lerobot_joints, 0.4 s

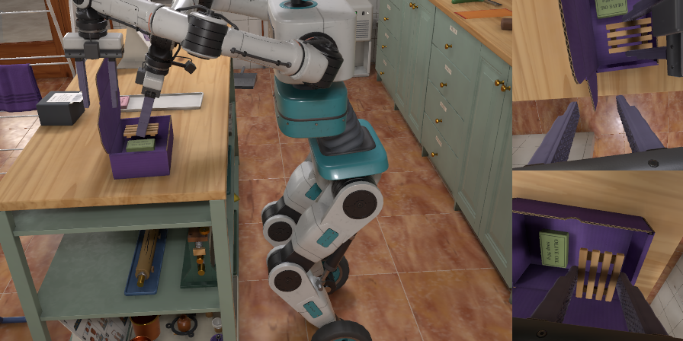R joints 107 -8 -101 73 -90 78 -100, 510 115 118, 34 1 -94, -3 100 1, 57. L joints 116 26 -102 60 -72 98 -55, 583 216 238, 7 0 -100, -100 -3 -7, 56. Torso joints 283. Base. Camera 254 1517 762, -3 -87 -50, -100 6 -4
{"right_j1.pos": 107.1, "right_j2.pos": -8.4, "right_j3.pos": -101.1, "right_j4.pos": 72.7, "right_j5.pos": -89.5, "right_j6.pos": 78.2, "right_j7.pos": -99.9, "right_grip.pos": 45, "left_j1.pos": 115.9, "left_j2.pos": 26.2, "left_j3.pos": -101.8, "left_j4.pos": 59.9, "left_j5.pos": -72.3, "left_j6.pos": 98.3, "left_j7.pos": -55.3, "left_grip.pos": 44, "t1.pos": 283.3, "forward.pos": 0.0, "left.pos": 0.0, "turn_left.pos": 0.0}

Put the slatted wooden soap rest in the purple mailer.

{"right_j1.pos": 103.6, "right_j2.pos": -9.3, "right_j3.pos": -103.6, "right_j4.pos": 70.3, "right_j5.pos": -91.8, "right_j6.pos": 75.3, "right_j7.pos": -100.6, "right_grip.pos": 40, "left_j1.pos": 116.0, "left_j2.pos": 26.2, "left_j3.pos": -101.8, "left_j4.pos": 60.0, "left_j5.pos": -72.3, "left_j6.pos": 98.3, "left_j7.pos": -55.3, "left_grip.pos": 44, "t1.pos": 283.3, "forward.pos": -0.1, "left.pos": 0.0, "turn_left.pos": 0.0}
